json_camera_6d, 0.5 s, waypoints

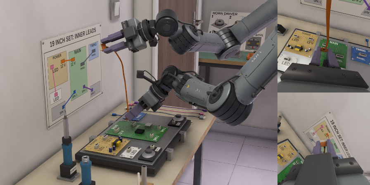R -103 -151 1354, -91 31 27, -26 -95 19, 23. L -28 80 1493, -71 63 33, 24 -22 95, 23. Base. Camera 645, 0 -95 -30
{"right": {"position": [-0.103, -0.151, 1.354], "rotation": [-0.316, -0.099, -0.944, -0.265, -0.946, 0.187], "gripper": 0.023}, "left": {"position": [-0.028, 0.080, 1.493], "rotation": [-0.663, -0.749, -0.003, 0.242, -0.218, 0.945], "gripper": 0.023}, "base": [0.000, 0.000, 0.000]}

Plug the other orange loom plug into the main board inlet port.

{"right": {"position": [-0.128, -0.140, 1.368], "rotation": [-0.321, -0.101, -0.942, -0.268, -0.944, 0.192], "gripper": 0.000}, "left": {"position": [-0.053, 0.088, 1.501], "rotation": [-0.632, -0.775, 0.009, 0.334, -0.262, 0.905], "gripper": 0.000}, "base": [0.000, 0.000, 0.000]}
